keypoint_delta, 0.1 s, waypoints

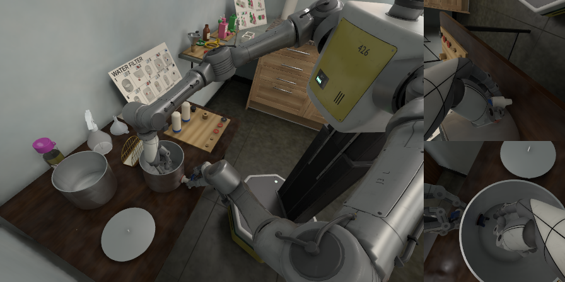R -101 623 464, 58 73 38, -30 62 -73, 0, tips 27 86 101, 31 119 131, 5 43 70, -11 40 63. L -22 665 393, -72 69 3, -39 -37 -84, 13, tips 16 -36 134, 25 -67 135, 7 -64 135, -11 -47 60. Base. Camera 710, 6 73 68, 100 -9 0

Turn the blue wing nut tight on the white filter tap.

R506490510500500500500500500t500499500i500500500m501499500r500500500 L474500443553522616543486596t498474489i498516494m499508496r500500500 B500500500
